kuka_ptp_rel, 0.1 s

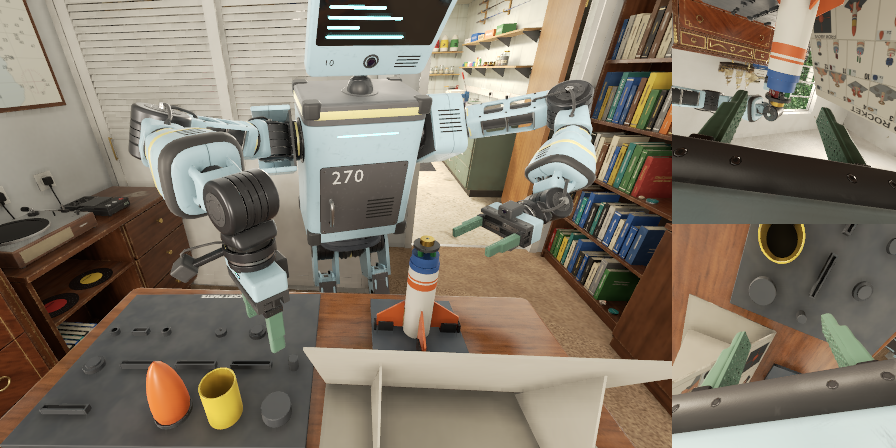R joints 122 43 -116 82 -73 80 101, 537 -308 170, -1 1 -100, -92 -39 0, 78. L joints -51 131 35 112 47 37 -142, 448 116 207, 18 -97 -17, 98 18 0, 76. Torso joints 500. Base. Camera 910 -275 521, -87 20 -45, 23 97 -2

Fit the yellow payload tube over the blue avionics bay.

R: PTP_REL {A1 -1.32, A2 1.06, A3 -0.23, A4 -2.39, A5 -0.95, A6 -0.60, A7 -3.56}
